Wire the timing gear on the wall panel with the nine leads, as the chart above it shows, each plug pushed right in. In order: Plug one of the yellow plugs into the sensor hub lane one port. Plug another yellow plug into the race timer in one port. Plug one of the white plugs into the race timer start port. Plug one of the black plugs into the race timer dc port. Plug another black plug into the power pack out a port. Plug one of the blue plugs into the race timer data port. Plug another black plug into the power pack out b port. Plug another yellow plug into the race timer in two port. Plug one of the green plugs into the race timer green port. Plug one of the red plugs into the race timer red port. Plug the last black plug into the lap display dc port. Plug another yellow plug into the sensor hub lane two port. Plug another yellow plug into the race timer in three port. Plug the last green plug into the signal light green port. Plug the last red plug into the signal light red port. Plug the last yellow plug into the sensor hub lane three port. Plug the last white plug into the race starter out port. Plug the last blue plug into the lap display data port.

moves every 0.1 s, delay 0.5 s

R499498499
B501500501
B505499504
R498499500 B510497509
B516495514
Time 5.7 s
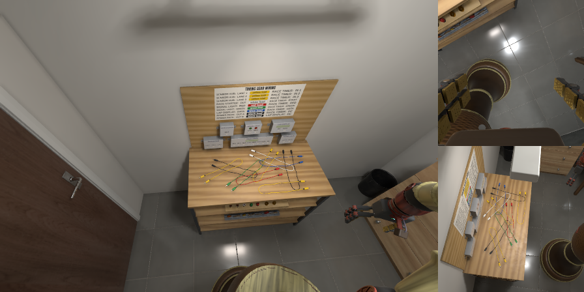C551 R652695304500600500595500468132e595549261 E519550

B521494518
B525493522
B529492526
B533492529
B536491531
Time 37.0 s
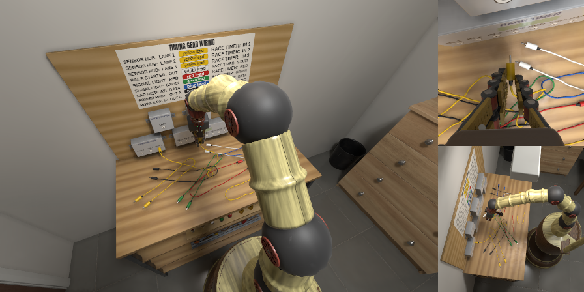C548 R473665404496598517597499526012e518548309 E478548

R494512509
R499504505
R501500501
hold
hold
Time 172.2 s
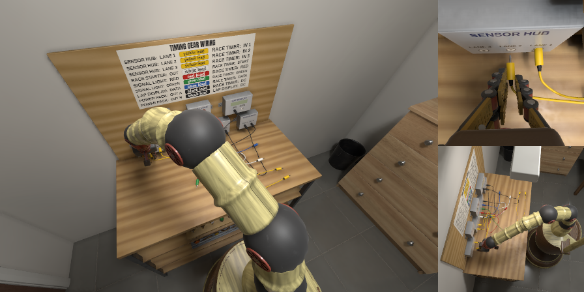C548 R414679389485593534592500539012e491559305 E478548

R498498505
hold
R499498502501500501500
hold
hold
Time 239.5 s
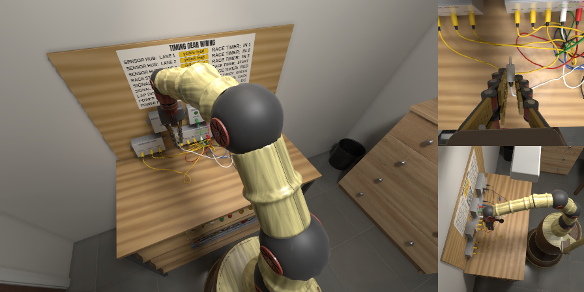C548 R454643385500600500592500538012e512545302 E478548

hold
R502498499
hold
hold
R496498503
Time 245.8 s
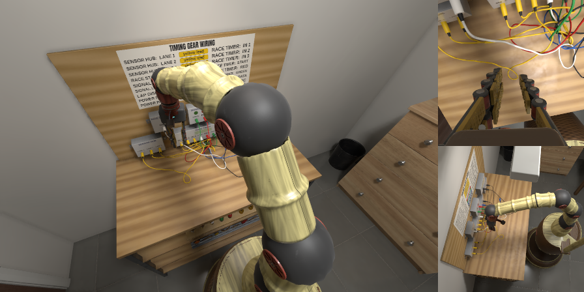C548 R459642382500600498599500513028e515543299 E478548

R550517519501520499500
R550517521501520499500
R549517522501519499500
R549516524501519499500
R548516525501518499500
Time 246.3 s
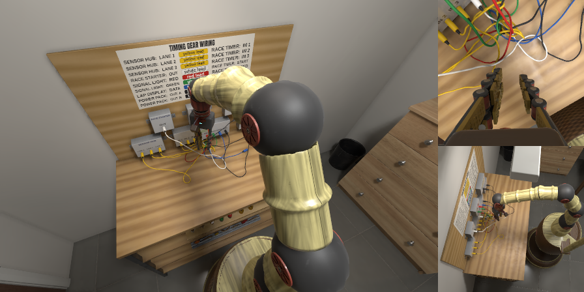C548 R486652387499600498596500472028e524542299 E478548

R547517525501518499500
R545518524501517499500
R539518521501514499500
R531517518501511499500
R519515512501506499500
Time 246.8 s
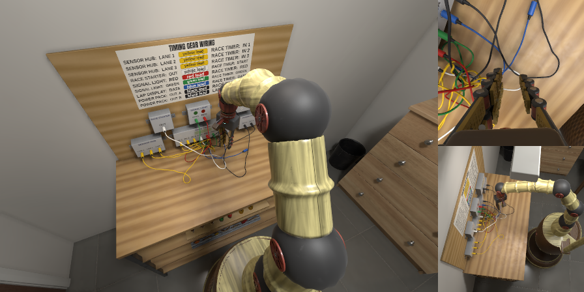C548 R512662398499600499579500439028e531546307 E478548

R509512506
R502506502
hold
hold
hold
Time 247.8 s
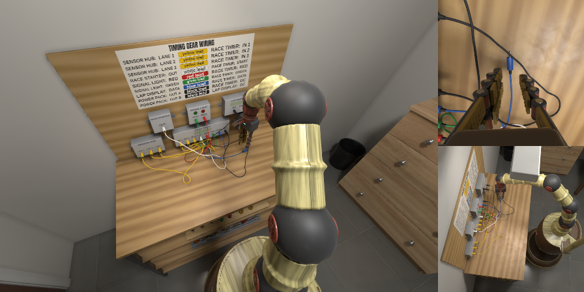C548 R535676412500600500558500418028e538554321 E478548

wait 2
R500507500500501500494
R500516501500502500500
R501523501
R501523501
R500521499
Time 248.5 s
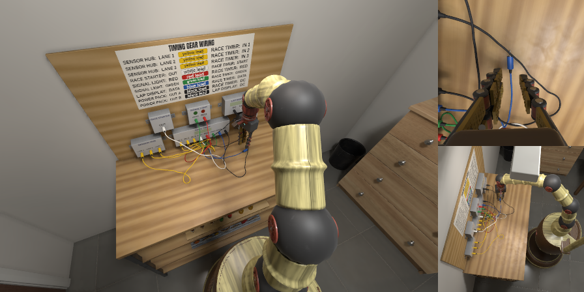C548 R535676412500600500558500418028e538554321 E478548

R499518498
R500511498
R500506499
hold
hold
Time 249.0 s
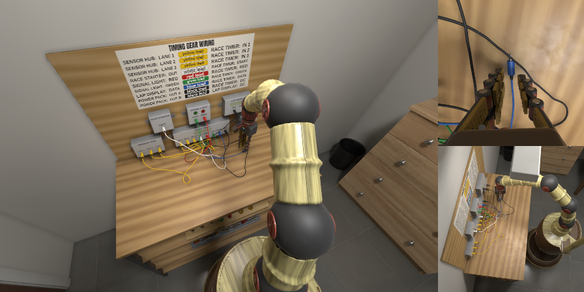C548 R535685412500600499557500417022e538557325 E478548

R500499499500501499477
R500499499
R499498499500500500500
hold
R500498499
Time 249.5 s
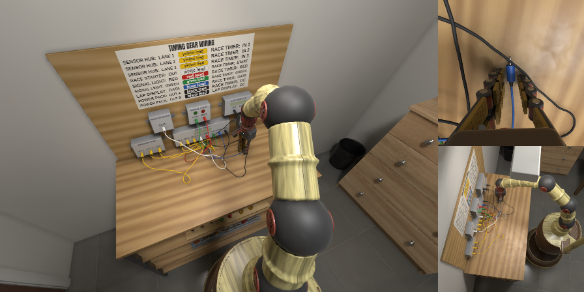C548 R535691412500600500556500417022e538560327 E478548

hold
hold
hold
hold
hold
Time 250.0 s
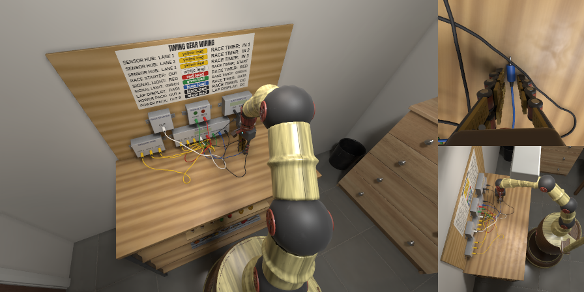C548 R535691412500600500556500417018e538560327 E478548

hold
hold
R500492498
R501485497
R502474496501499500500
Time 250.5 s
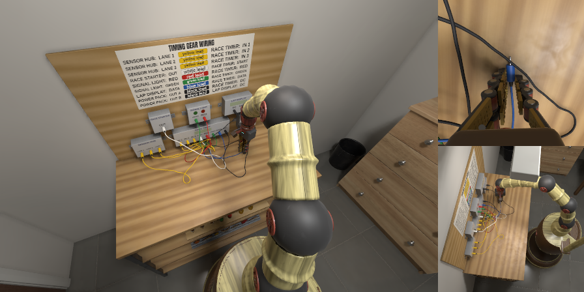C548 R535691412500600500556500417012e538560327 E478548

R503467494500497500500
R504458496500490500500
R505454499499482500500
R505455504499474500500
R504459508500469500500
R504464510500466500500
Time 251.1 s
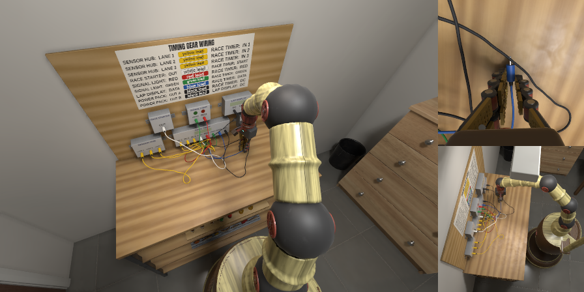C548 R536686411500600500557500418012e538557324 E478548

R504467509500465499500
R505470508500464499500
R505471508500464500500
R504473511500464500500
R503476516500465500500
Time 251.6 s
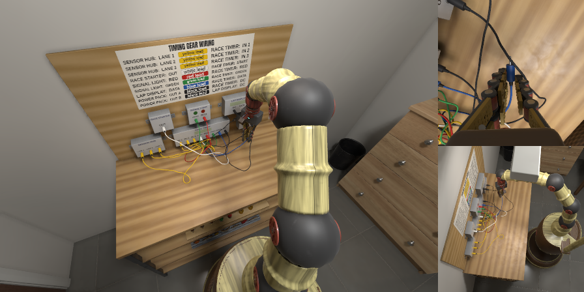C548 R538664413500600500582501443012e539550317 E478548

R500479525500471499500
R497482533500478499500
R493492535500488500500
R490501531
R491505522501499500500
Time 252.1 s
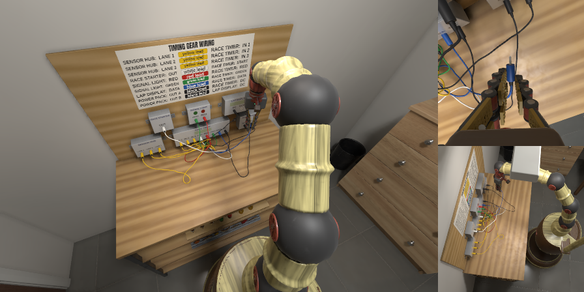C548 R540649418500600500600500505012e540549318 E478548

R493503514
R497501505
R499499500
hold
hold
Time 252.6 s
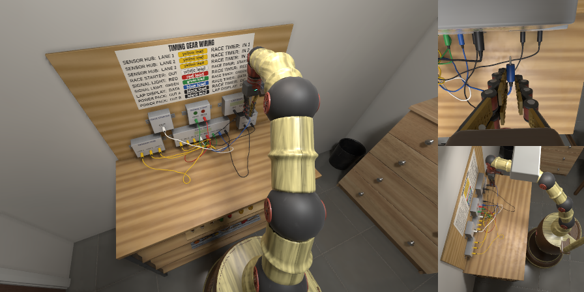C549 R538643434500600498593501538012e539557331 E478548

hold
R499499501
R498498503499500499500
R498498504
R497498504
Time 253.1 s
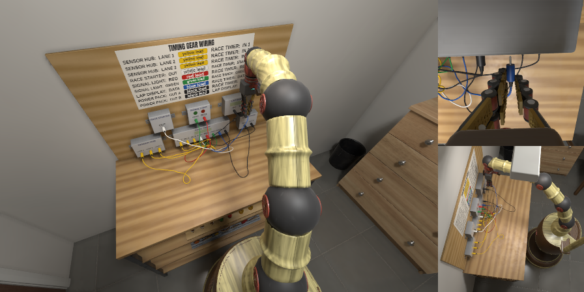C548 R536645438500600500592500539012e539560334 E478548

R498498503500499500500
R498497503
R497497504
R497498504
R497498504
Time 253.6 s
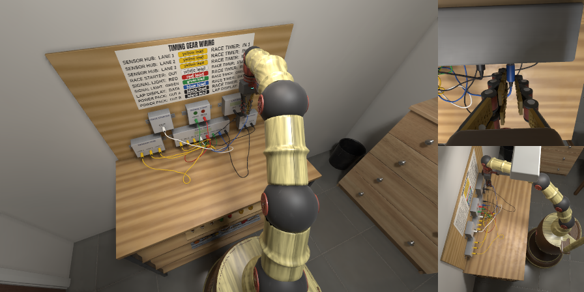C549 R536645440501600498592500538012e538562336 E478548

R498499503
R498499502
R499499501501500500500
hold
hold
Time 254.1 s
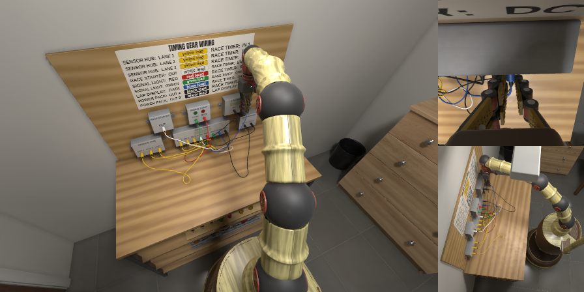C548 R535645443501600498592500539012e538564339 E478548

R499498500
R498498502
R497497504501500500500
R497497506502500501500
R496497507
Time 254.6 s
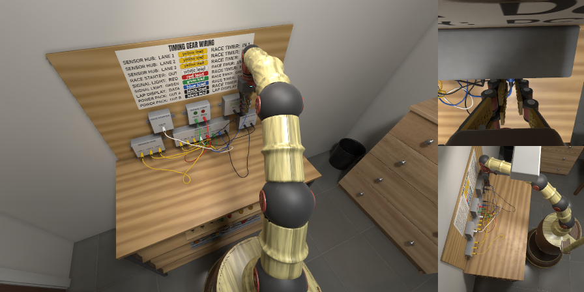C548 R535645444501600499592500539012e537565340 E478548

R496496507
R497496505
hold
hold
R498497502502500500500
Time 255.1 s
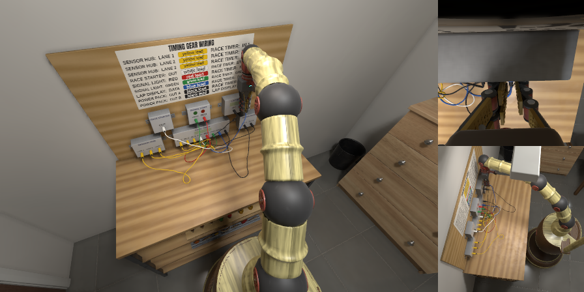C548 R534645445500600498592500539012e537566341 E478548

R499498500501500500516
R499498499500500500500
hold
hold
hold
R500498498
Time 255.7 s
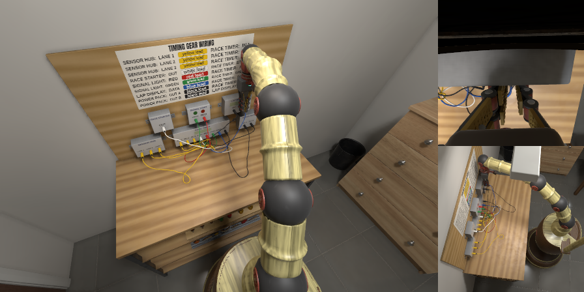C548 R534645446500600498592500539012e537567342 E478548

hold
hold
hold
hold
hold
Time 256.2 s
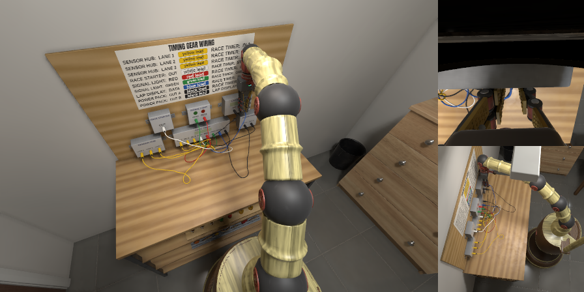C549 R534645445501600498592500539024e537566341 E478548

hold
R499498497
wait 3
R502494494500500500526
R504490489
R507484480
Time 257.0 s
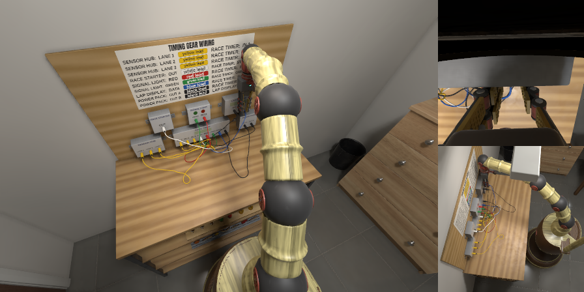C549 R534645445500600498592500539028e537566341 E478548

R510481472501501500500
R514480463
R517483455
R519487452500501500500
R519491450500501500500
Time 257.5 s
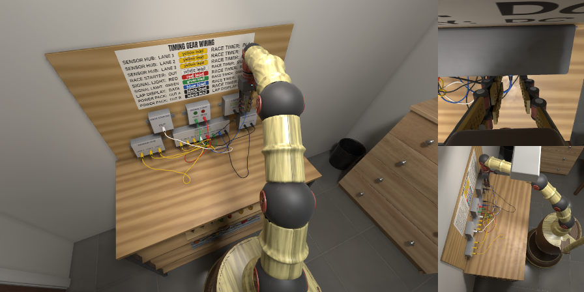C549 R535643442500600498592500539028e538564338 E478548

R520495449
R520497449500500500500
R520499449
R519501449
R519504449
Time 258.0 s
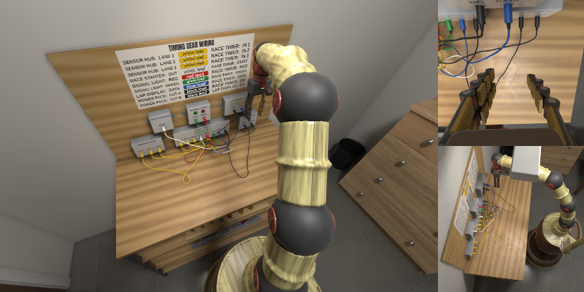C548 R544635421500600500593500538054e541549320 E478548

R519504451
R517505457
R514505464
R510504474
R507502482
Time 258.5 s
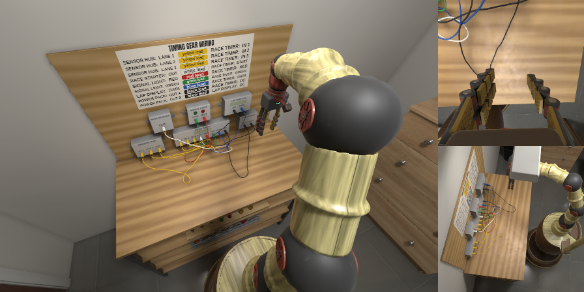C548 R554635395500600501593500538054e543539296 E478548

R504500491
hold
hold
hold
hold
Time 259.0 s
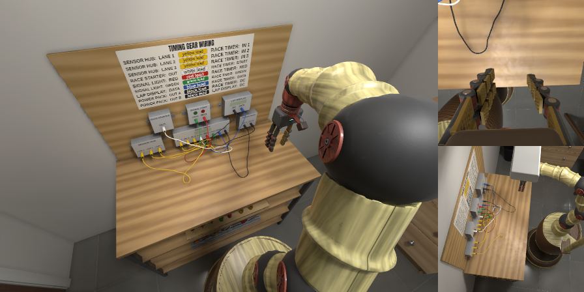C548 R562638377500600501593500538054e543536279 E478548

hold
hold
hold
hold
hold
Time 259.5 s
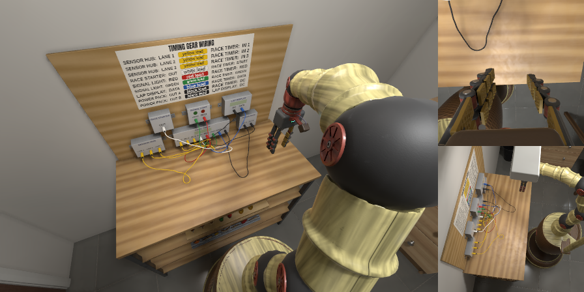C548 R563639375500600500593500538054e543535278 E478548

hold
hold
hold
hold
hold
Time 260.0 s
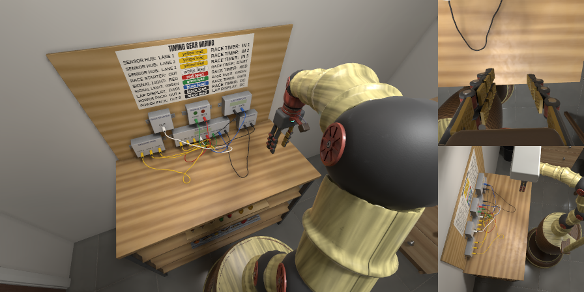C548 R563639375500600500593500538054e543535278 E478548

done
